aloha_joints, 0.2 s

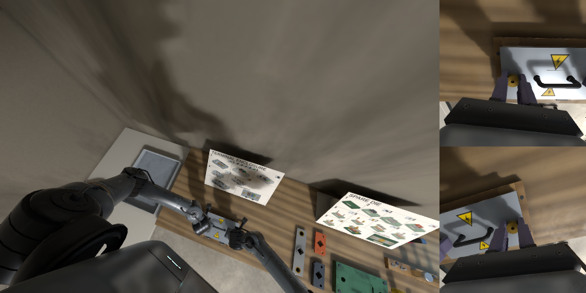R joints 21 27 -89 89 -39 -56 -67, 177 -81 51, 0 0 -100, 18 -98 0, 24. L joints 13 29 -88 93 -31 -61 -59, 131 82 52, 0 0 -100, 10 -99 0, 23. Torso joints 756. Base. Camera 210 35 1017, 35 24 -90, 57 -82 0
[0.232, 0.507, -1.528, 1.617, -0.536, -1.060, -1.031, 0.25, 0.359, 0.466, -1.555, 1.550, -0.689, -0.974, -1.169, 0.25, 0.756, 0.000, 0.000, 0.000]

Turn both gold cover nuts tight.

[0.383, 0.480, -1.710, 1.610, -0.612, -1.001, -1.304, 0.00, 0.204, 0.475, -1.360, 1.559, -0.621, -1.047, -0.888, 0.00, 0.756, 0.000, 0.000, 0.000]
